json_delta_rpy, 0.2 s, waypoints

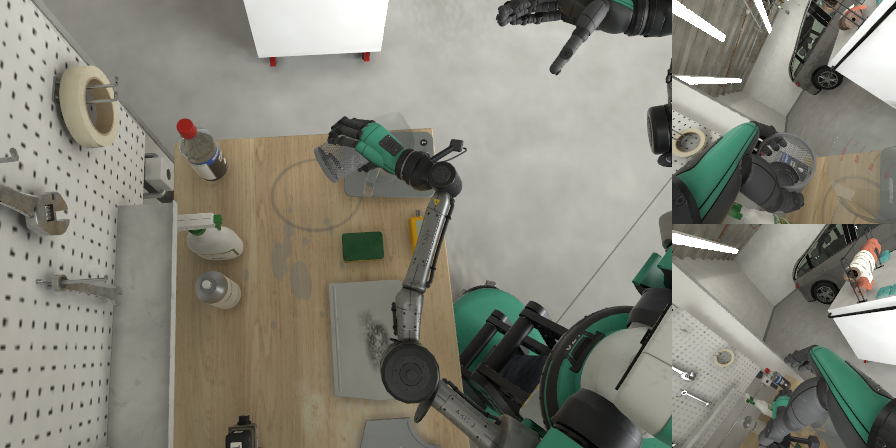R 525 -218 1417, 25 93 -25, 96 -28 -9, 96, tips 15 -12 123, 21 106 124, 4 106 125, -13 107 122, -28 104 102. L 682 -15 1118, 52 30 -80, -85 18 -49, 70, tips 14 -3 124, 21 -87 125, 4 -90 125, -12 -88 122, -27 -88 109. Camera 448 300 2047, 16 -18 -97, -75 -66 0

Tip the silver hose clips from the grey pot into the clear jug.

{"right": {"position": {"x": -0.1, "y": 0.2, "z": 0.0}}, "left": {"position": {"x": -2.7, "y": -11.8, "z": -1.3}, "rotation": {"roll": 8.8, "pitch": -3.2, "yaw": 0.3}, "grip": 0.57, "thumb": {"thumb_x": -1.0, "thumb_y": -33.0, "thumb_z": -3.8}, "index": {"index_x": -0.9, "index_y": 16.4, "index_z": -0.9}, "middle": {"middle_x": 0.7, "middle_y": 13.5, "middle_z": -1.4}, "ring": {"ring_x": 0.4, "ring_y": 5.3, "ring_z": -0.1}, "little": {"little_x": 0.0, "little_y": 0.2, "little_z": 0.0}}}
